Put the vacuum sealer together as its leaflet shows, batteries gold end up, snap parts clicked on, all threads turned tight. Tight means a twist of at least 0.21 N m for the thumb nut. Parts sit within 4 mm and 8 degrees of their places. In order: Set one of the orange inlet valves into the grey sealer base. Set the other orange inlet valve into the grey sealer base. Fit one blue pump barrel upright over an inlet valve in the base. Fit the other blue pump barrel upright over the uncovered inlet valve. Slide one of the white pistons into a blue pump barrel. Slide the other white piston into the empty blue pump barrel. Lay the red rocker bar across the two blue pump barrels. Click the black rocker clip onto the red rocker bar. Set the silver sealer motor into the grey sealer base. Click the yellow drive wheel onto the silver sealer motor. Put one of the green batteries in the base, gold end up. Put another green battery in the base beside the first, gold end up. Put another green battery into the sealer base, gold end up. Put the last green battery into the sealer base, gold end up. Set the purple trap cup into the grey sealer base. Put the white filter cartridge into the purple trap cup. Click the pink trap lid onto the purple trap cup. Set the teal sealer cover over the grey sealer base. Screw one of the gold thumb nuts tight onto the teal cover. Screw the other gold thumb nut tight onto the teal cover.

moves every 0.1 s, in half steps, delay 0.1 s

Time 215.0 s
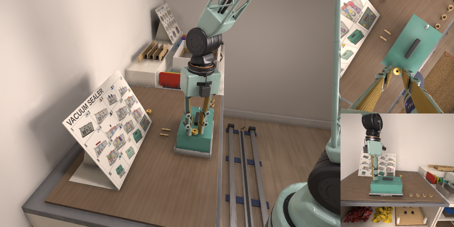C533 R527630425500600500592500539036e578450376

R500500500500416500500
R500500500500416500500
R500500500500416500500
R500500500500414500500
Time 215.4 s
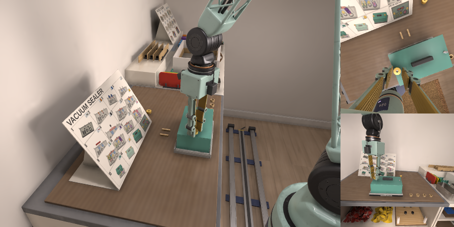C533 R527630425500600500559500581036e578450376

R500500500500414500500
R500500500500416500500
R500500500500416500500
R500500500500416500500
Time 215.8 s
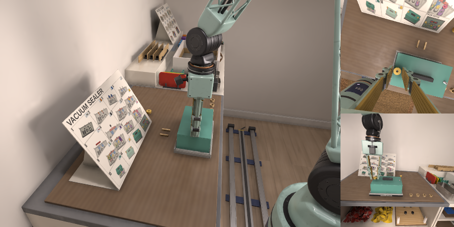C533 R527630425500600500501500600036e578450376

R500500500500416500500
R500500500500416500500
R500500500500414500500
R500500500500414500500
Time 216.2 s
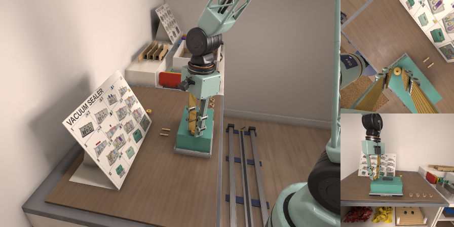C533 R527630425500600500436500577036e578450376

R500500500500416500500
R500500500500416500500
R500500500500416500500
R500500500500414500500
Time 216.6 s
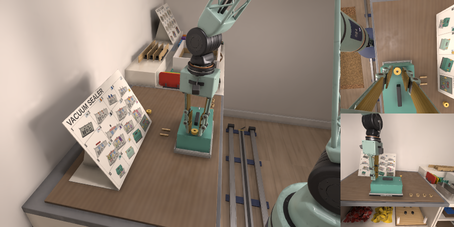C533 R527630425500600500406500533036e578450376

R500500500500414500500
R500500500500416500500
R500500500498416499500
R500500500498420499486
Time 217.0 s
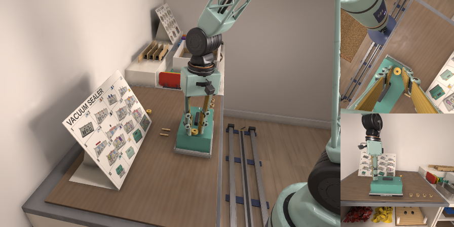C533 R527630425500600500407500464036e578450376

R500500500500446500500
hold
R500500500
R499500502500504500500
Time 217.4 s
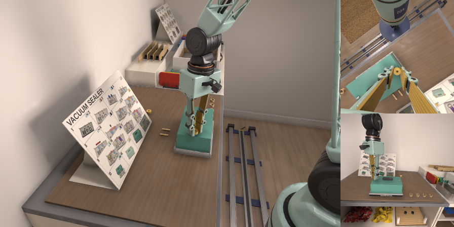C533 R527630425500600500418500443025e578450376

R499500502500532500500
R499502502500564500500
R499502502500582500500
R499502502500586500500
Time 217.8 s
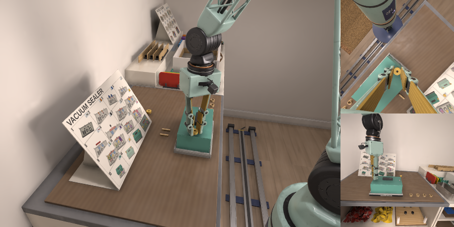C533 R527630425500600500403500477025e577450376

R500502500500588500500
R500502500502586501500
R500502500500586500500
R501502502500586500500
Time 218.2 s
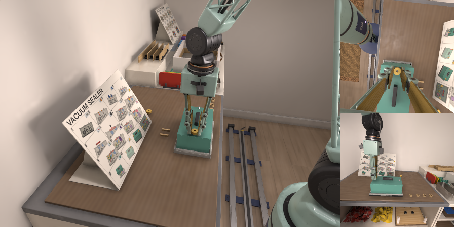C533 R527630424500600500408500538025e578450376

R501502502500586500500
R502500501501586498500
R502500501501586498500
R502500501500586500500
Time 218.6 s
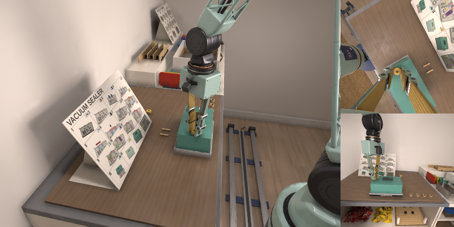C533 R527630425500600500441500581025e578450376

R502500501500584500500
R502500501501584498500
R502500501501586498500
R502500501500586500500
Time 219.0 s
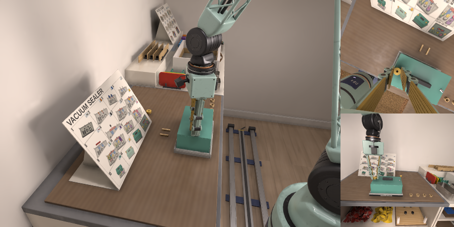C533 R527630425500600500506500600025e578450376

R502500501500586500500
R502500501501586498500
R502500501499586498500
R502500499500586500500
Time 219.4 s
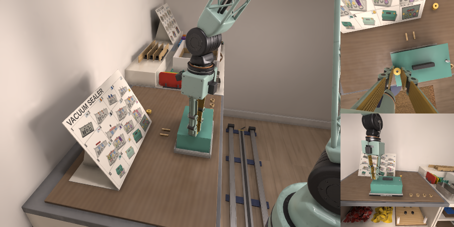C533 R527630425500600500563500577025e577450376

R502500499500584500500
R502500499500584500500
R500502500498586499500
R501502498500586500500
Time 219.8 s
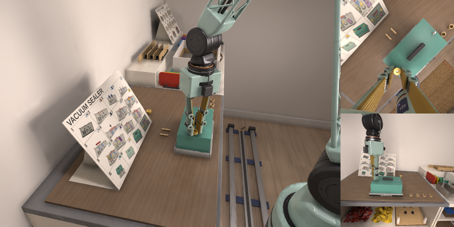C533 R527630425500600500596500526025e578450376

R501500498500586500500
R501500498500586500500
R500500500498586499500
R500500500498584499500
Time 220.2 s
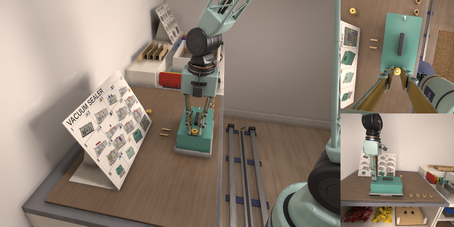C533 R527630425500600500594500465025e578450376

R500500500500584500500
R501500498500584500500
R500500500500584500500
R500500500500586500500
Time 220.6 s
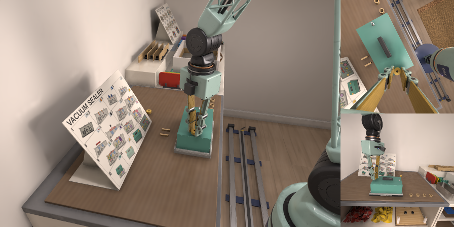C533 R527630425500600500556500417025e578450376

R500500500500586500500
R500500500500584500500
R500500500500584500500
R500500500500586500500
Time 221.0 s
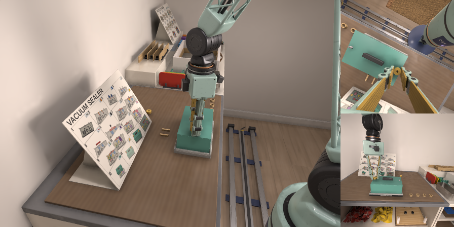C533 R527630425500600500497500400025e578450376

R500500500500586500500
R500500500500576500500
R500500500500546500500
hold
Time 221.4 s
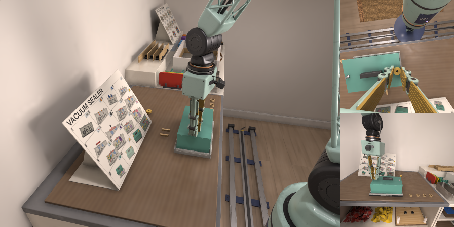C533 R527630425500600500449500414025e578450376

hold
R500500500500500500511
hold
hold
hold
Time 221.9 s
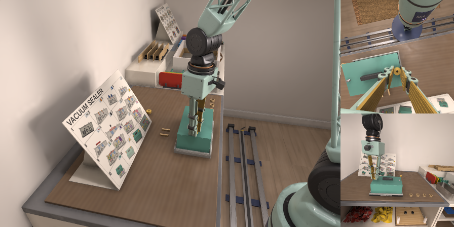C533 R527630425500600500448500415032e578450376

hold
R500500500500478500500
R500500500500444500500
R500500500500422500500
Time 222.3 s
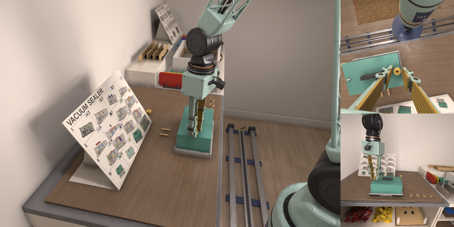C533 R527630425500600500457500410036e578450376

R500500500500416500500
R500500500500416500500
R500500500500416500500
R500500500500414500500
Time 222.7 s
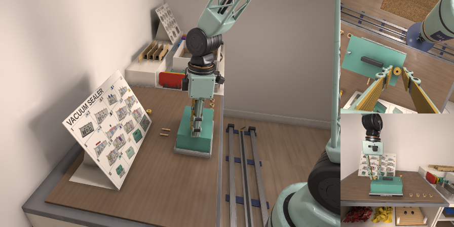C533 R527630425500600500517500401036e578450376

R500500500500414500500
R500500500498414499500
R500500500498416499500
R499502502500416500500
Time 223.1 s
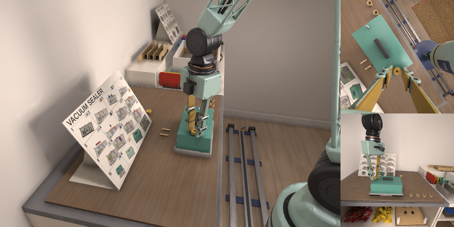C533 R527630425500600500572499430036e577450376

R500500500500416500500
R500500500500416500500
R500500500500416500500
R500500500499414502500
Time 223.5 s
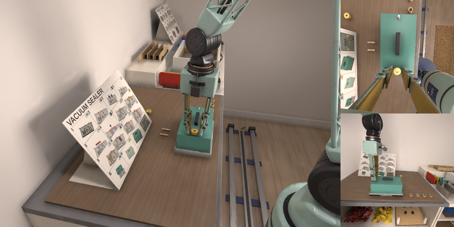C533 R527630425501600500599499484036e577450376

R500500500499414502500
R500500500500416500500
R500500500500416500500
R500500500500416500500
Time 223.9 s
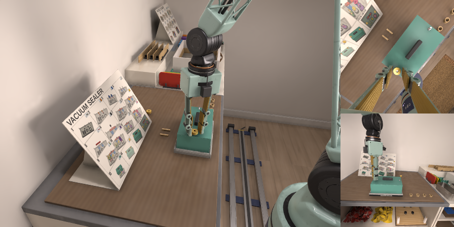C533 R527630425500600500589500545036e577450376

R500500500500416500500
R498500499500416500500
R500500500500414500500
R502500501500414500500
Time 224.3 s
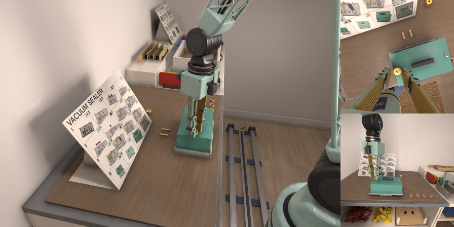C533 R527630425500600500547500588036e577450376

R500500500500416500500
R500500500500416500500
R500500500500416500500
R500500500500416500500
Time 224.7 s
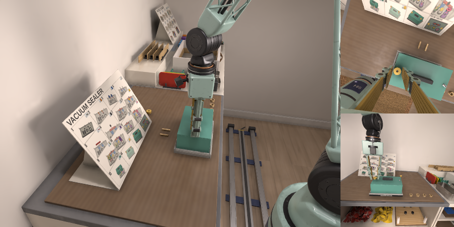C533 R527630425500600500494500600036e577450376

R500500500500416500500
R500500500500414500500
R500500500500414500500
R500500500500416500500
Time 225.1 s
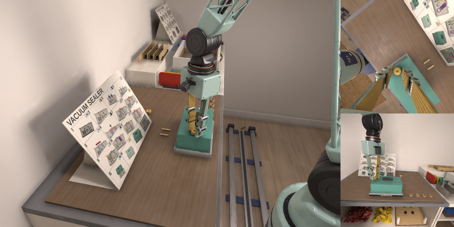C533 R527630425500600500431500573036e577450376

R500500500500416500500
R500500500500416500500
R500500500500416500500
R500500500500414500500
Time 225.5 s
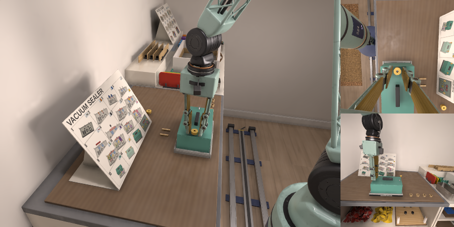C533 R527630425500600500402500520036e577450376

R500500500500414500500
R500500500498416499500
R500500500498418499486
R499500502500444500500
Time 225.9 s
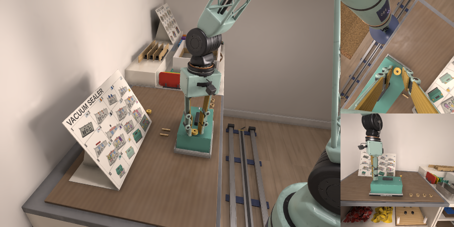C533 R527630425500600500406500466036e577450376

R500500500500476500500
hold
R500500500500504500500
R500500500500528500500
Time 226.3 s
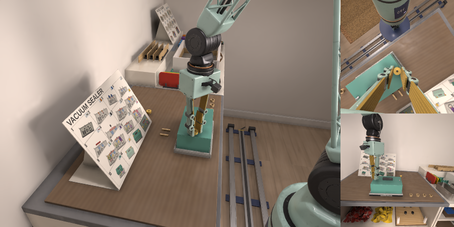C533 R527630425501600500418500443027e577450376

R500500500500560500494
R500500500500580500500
R500500500502586501500
R500500500500586500500
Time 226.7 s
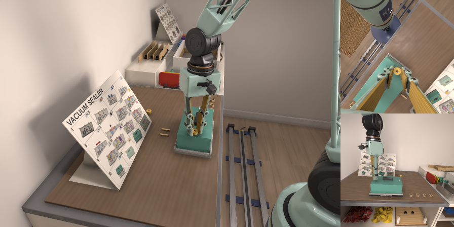C533 R527630425500600500401500483027e577450376

R500500500500584500500
R500500500500584500500
R500500500500584500500
R500500500500584500500
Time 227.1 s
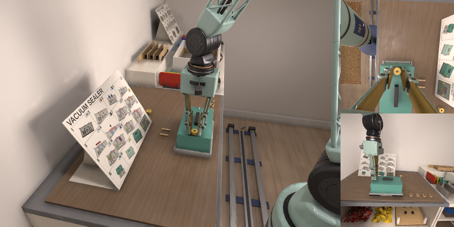C533 R527630425500600500410500544027e577450376

R500500500500586500500
R500500500500586500500
R500500500500584500500
R500500500500584500500
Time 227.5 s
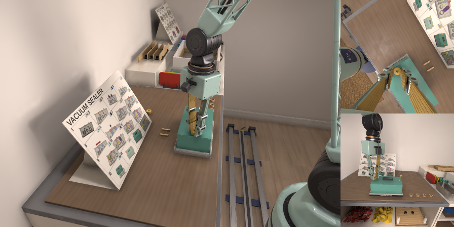C533 R527630425500600500452500588027e577450376

R500500500501584498500
R500500500500584500500
R500500500500584500500
R500500500500586500500
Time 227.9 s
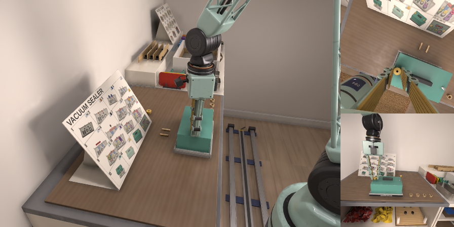C533 R527630425500600500512500599027e577450377

R500500500501586498500
R500500500500584500500
R500500500500584500500
R500500500500584500500
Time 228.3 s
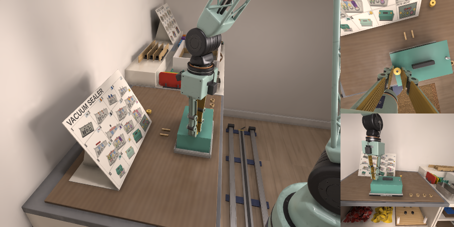C533 R527630425500600500567500574027e577450377

R500500500500584500500
R500500500500584500500
R500500500500584500500
R500500500501586498500
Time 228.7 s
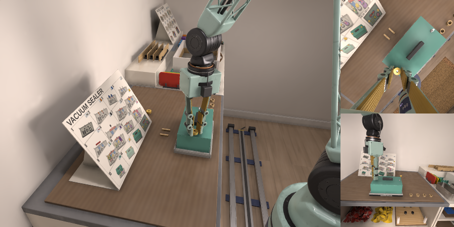C533 R527630425500600499598500521027e577450377

R500500500501586498500
R500500500500584500500
R500500500500584500500
R500500500500584500500
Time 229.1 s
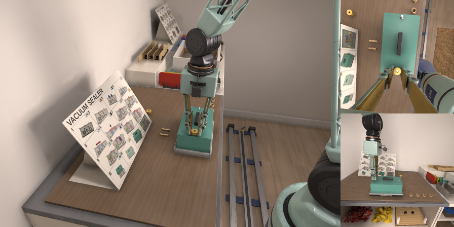C533 R527630425500600500592500461027e577450377

R500500500500584500500
R500500500500584500500
R500500500500564500500
R500500500500530500500
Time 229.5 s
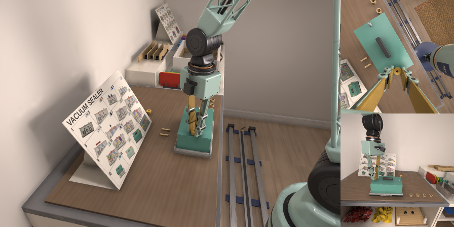C533 R527630425500600500553500415027e577450377

hold
hold
R500500500500500500510
R500500500500500500509
hold
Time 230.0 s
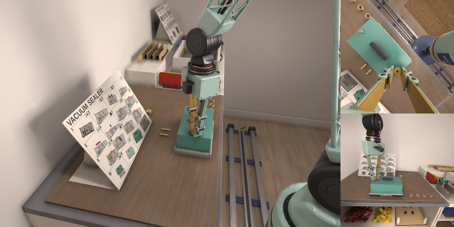C533 R527630425500600500547500412029e577450377

hold
R500500500500492500500
R500500500500462500500
R500500500500432500500
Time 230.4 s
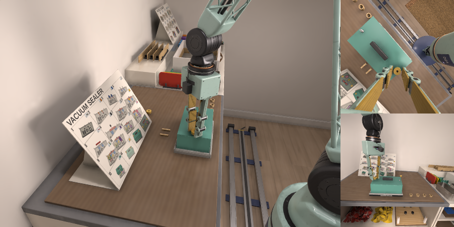C533 R527630425500600500556500417036e577450377

R500500500500416500500
R500500500500414500500
R500500500500414500500
R500500500500414500500
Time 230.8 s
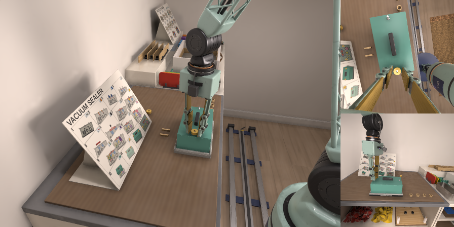C533 R527630425500600500594500465036e577450377

R500500500500416500500
R500500500500428500479
R500500500500460500500
R500500500500488500500
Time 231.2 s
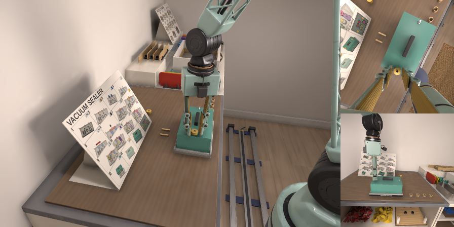C533 R527630425500600500599500513033e577450377

hold
hold
hold
R500500500500514500500
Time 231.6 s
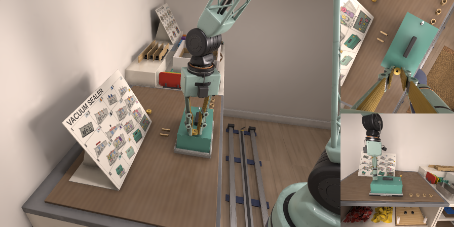C533 R527630425500600500599500514025e577450377

R500500500500544500500
R500500500500570500500
R500500500500582500500
R500500500500584500500
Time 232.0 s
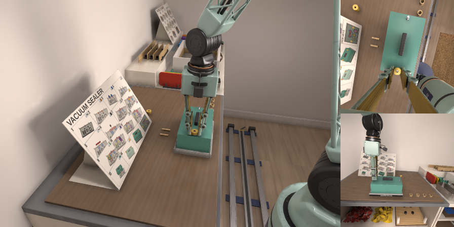C533 R527630425500600500598500478025e577450377

R500500500500582500500
R500500500500582500500
R500500500500568500500
R500500500500536500500
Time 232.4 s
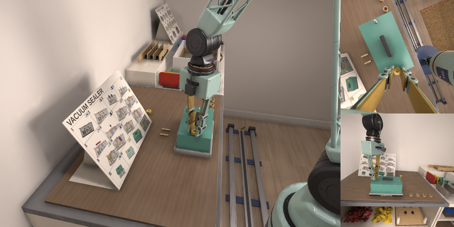C533 R527630425500600500565500424025e577450377

R500500500500510500500
hold
hold
R500500500500524500500
R500500500500542500500
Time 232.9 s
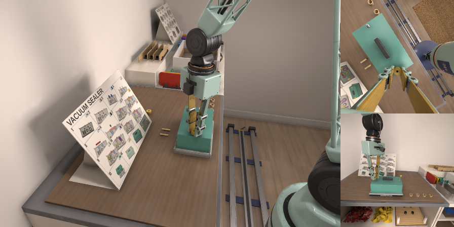C533 R527630425500600500560500420025e577450377

R500500500500534500500
hold
hold
hold
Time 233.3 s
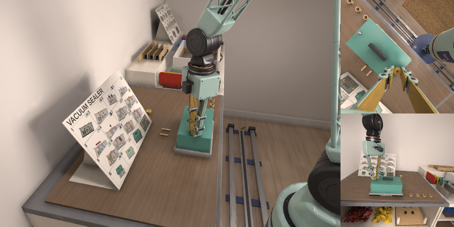C533 R527630425500600500543500410025e577450377

R500500500500522500500
R500500500501542498500
R500500500501534498500
R500500500500514500500
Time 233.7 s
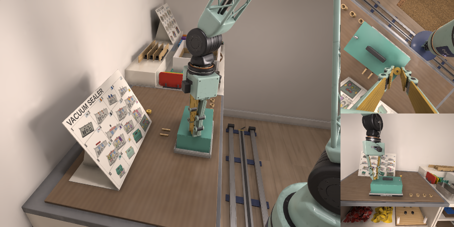C533 R527630425500600500526500403025e577450377

hold
hold
R500500500500522500500
R500500500500542500500
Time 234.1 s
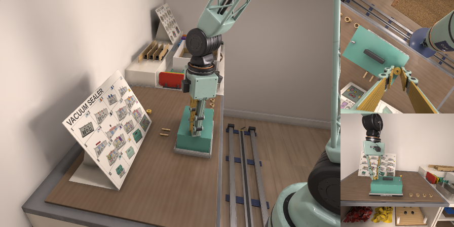C533 R527630425500600500523500403025e577450377

R500500500500534500500
hold
hold
hold
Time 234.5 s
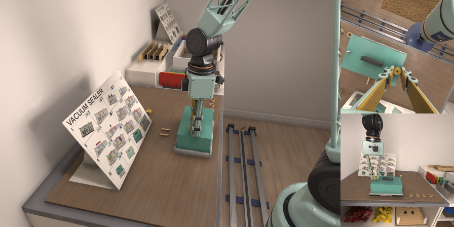C533 R527630425500600500503500400025e577450377

R500500500500524500500
R500500500500542500500
R500500500500534500500
hold
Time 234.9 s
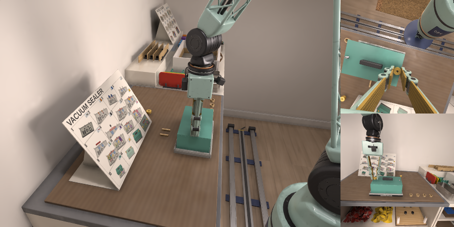C533 R527630425500600500484500401025e577450377

hold
hold
R500500500500522500500
R500500500500542500500
